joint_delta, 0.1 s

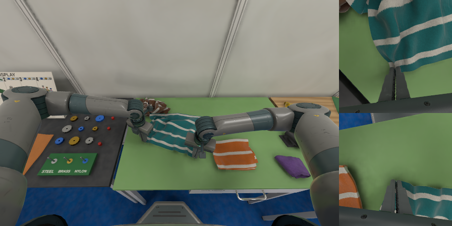R joints 70 37 -100 128 -117 83 113, 414 -137 814, 0 0 -100, 31 95 0, 4. L joints 79 35 -106 113 71 -73 54, 510 149 814, 1 0 -100, -47 -88 0, 4. Torso joints 744. Base. Head 0 48. Camera 133 0 1467, 67 0 -75, 0 -100 0

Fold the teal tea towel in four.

R498498500495499497499502 L497498498500496501503502 B500500500
